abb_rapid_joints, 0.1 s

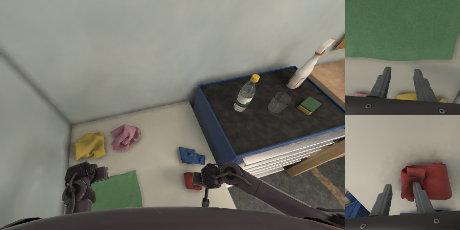R joints 4 38 -53 99 -37 -60 101, 308 -143 841, 14 -2 -99, 13 99 0, 35. L joints -27 -9 19 109 0 -68 -6, 318 327 884, 19 9 -98, -26 97 4, 38. Torso joints 943. Base. Head 0 54. Camera 125 -1 1643, 58 0 -81, 0 -100 0
T_ROB_R: MoveAbsJ [3.8,38.1,-53.5,98.7,-36.7,-60.0,100.5], vmax, fine, tool0;
T_ROB_R: g_MoveTo 34.8;
T_ROB_L: MoveAbsJ [-27.4,-9.4,18.8,108.9,0.3,-68.0,-6.4], vmax, fine, tool0;
T_ROB_L: g_MoveTo 37.6;
Set_torso [942.5];
Set_base [0.0,0.0,0.0];
Set_head [-0.1,54.5];

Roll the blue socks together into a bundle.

T_ROB_R: MoveAbsJ [2.7,38.4,-51.0,100.9,-39.9,-61.3,102.1], vmax, fine, tool0;
Set_base [0.2,-0.1,0.0];
